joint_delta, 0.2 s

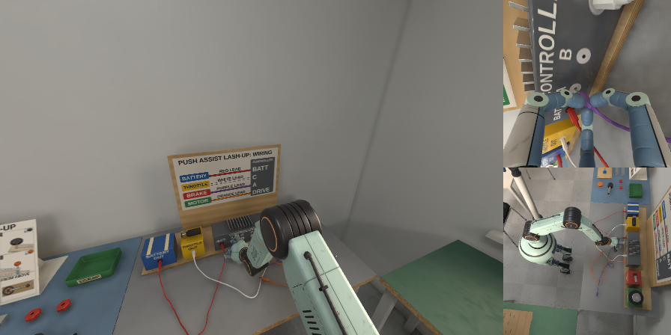R joints -3 46 102 -11 -36 -156, 674 62 43, 83 16 -53, -55 23 -80, 10, tips 0 -12 131, 12 6 133, -12 7 133. Torso joints 254. Base. Head -19 23. Camera 61 179 739, 87 -30 -39, -33 -94 0

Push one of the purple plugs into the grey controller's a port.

R501502494497504503490t500500500i487497492m513497492 B500500500 E500499
